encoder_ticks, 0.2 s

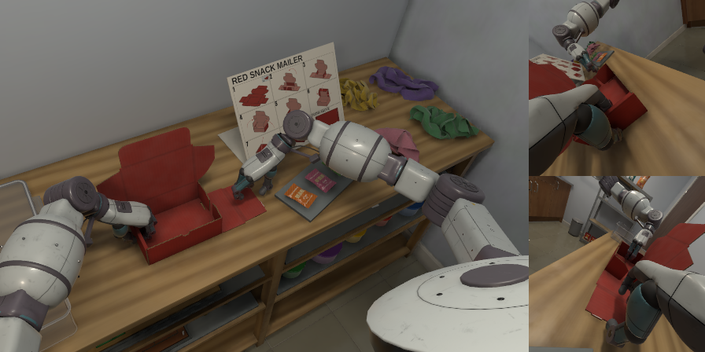R joints 82 42 -59 77 108 -70 -68, 775 -176 30, 0 17 -98, 2 98 17, 35, tips 23 19 145, 23 95 140, 8 54 93. L joints 92 41 -74 77 106 -67 -71, 793 170 23, 8 0 -100, 9 100 0, 3, tips 22 -52 151, 29 -76 153, 5 -75 154. Torso joints 461. Base. Camera 115 306 1034, 52 -41 -75, -53 -84 10
2977,2527,1378,2928,3273,1252,1278,35,23,19,145,23,95,140,8,54,93,3097,2515,1204,2919,3253,1285,1243,3,22,-52,151,29,-76,153,5,-75,154,461,0,0,2048

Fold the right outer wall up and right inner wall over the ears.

2978,2526,1377,2927,3273,1251,1278,30,23,19,141,23,96,140,9,54,93,3097,2513,1202,2912,3251,1279,1233,0,22,-73,142,30,-60,148,6,-68,151,461,0,0,2048
